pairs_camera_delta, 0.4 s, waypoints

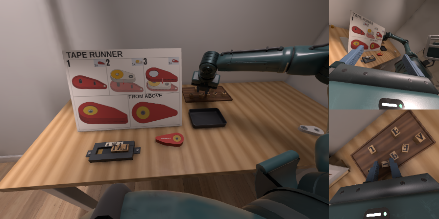R 194 -98 625, 16 32 93, 94 23 -24, 30. L -421 20 76, 73 -37 58, 65 9 -75, 110. Base. Head -19 42. Camera 394, 0 -75 -67

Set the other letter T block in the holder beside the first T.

R: position x=+0 y=+11 z=+11 rotation rx=+0.2 ry=+0.0 rz=+0.0 | base forward=+0 left=+0 turn_left=+0.0 | head pan=+0.2 tilt=-0.1
